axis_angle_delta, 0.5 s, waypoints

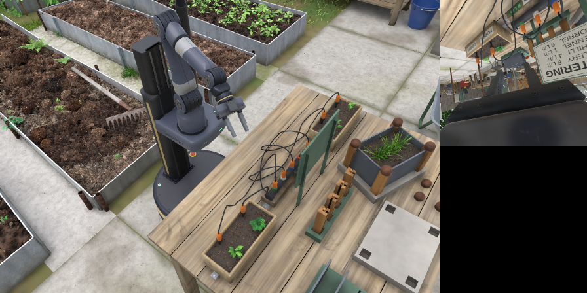R 469 -124 295, 73 -29 -62, 37 93 1, 44. Base. Camera 1018 -818 1220, -45 48 -75, 77 63 -6

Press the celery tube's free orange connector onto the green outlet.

position: -0.2 0.0 0.0; rotation: -0.30 -0.91 -0.27 0.3
